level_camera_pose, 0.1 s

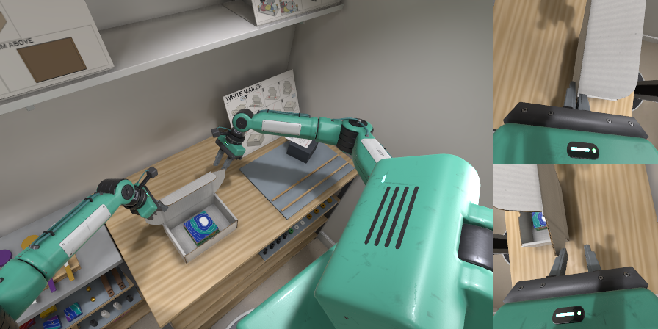R -42 811 650, -38 87 -32, -63 1 78, 34. L -221 811 463, 40 87 30, 63 -2 -78, 3. Base. Camera 1799, 6 77 63, 100 -8 0
R490703413462587468437501578034 L445703366540587530563498422003 B500500500

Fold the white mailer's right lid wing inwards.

R490703408462587468437501578034 L445703366540587530563498422000
